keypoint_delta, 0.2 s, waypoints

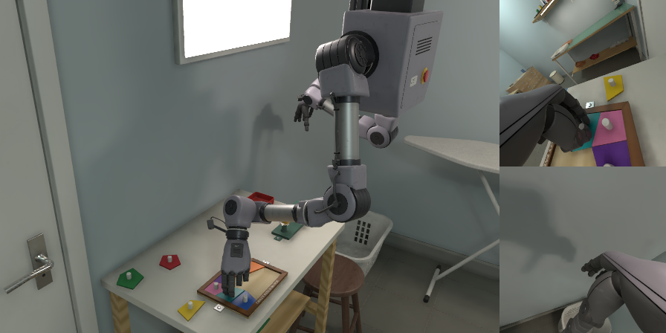R 247 592 1810, -5 100 3, -24 -4 97, 96, tips 15 -12 123, 26 105 124, 5 106 125, -16 106 122, -40 102 103. L -38 795 950, 0 100 -3, 6 3 100, 8, tips 15 -36 124, 21 -58 125, 5 -60 125, -12 -43 56, -28 -40 51. Base. Camera 1671, 1 41 91, 100 -2 0

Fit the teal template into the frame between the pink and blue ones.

L500500500500500506500500494t500503500i500496500m500496500r500500500l500500500 B500500500
